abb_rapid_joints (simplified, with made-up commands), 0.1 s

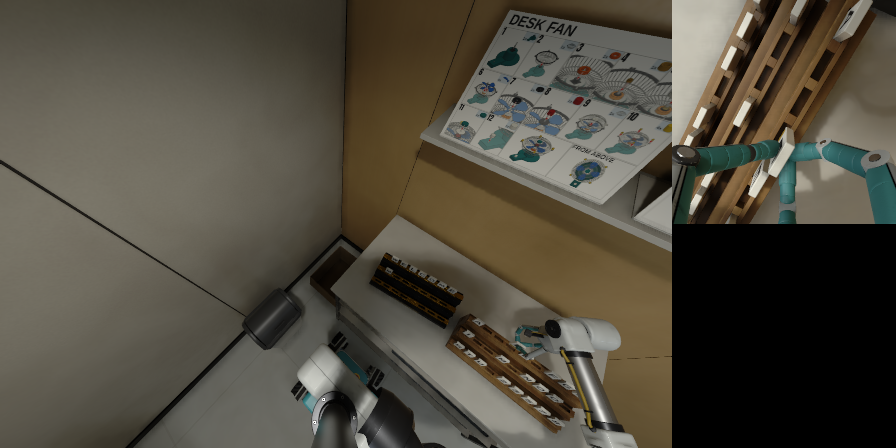R joints 74 64 -75 101 83 -91 36, 564 -412 168, 0 0 -100, 100 0 0, 4, tips 0 -10 198, 5 6 197, -4 6 197. Torso joints 434. Base. Camera 35 36 1128, 41 38 -83, 67 -74 -1
MoveAbsJ [74.2,63.9,-75.2,100.7,82.6,-91.4,35.8], v10, fine, tool0;
g_MoveTo 3.6;
Set_thumb [0.0,-9.8,198.5];
Set_index [4.8,6.0,197.3];
Set_middle [-3.8,6.1,197.2];
Set_torso [434.3];
Set_base [0.0,0.0,0.0];

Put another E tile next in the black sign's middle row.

MoveAbsJ [76.9,62.3,-73.4,103.5,84.7,-95.9,39.5], v300, fine, tool0;
g_MoveTo 27.8;
Set_thumb [0.0,15.9,187.4];
Set_index [-16.2,-14.9,184.3];
Set_middle [15.7,-15.9,184.2];
Set_base [0.0,-0.1,0.0];
